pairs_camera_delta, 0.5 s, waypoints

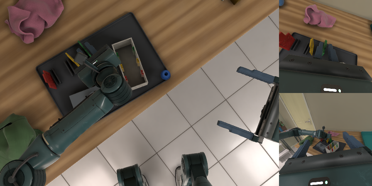R 198 10 644, -93 -35 9, 36 -93 3, 110. L -157 -124 878, -49 -56 67, 77 -63 4, 18. Base. Camera 968, 1 -6 -100

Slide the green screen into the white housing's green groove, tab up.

R: position x=+0 y=+0 z=+0 | L: position x=-8 y=-10 z=+16 rotation rx=-0.1 ry=+0.2 rz=+0.1
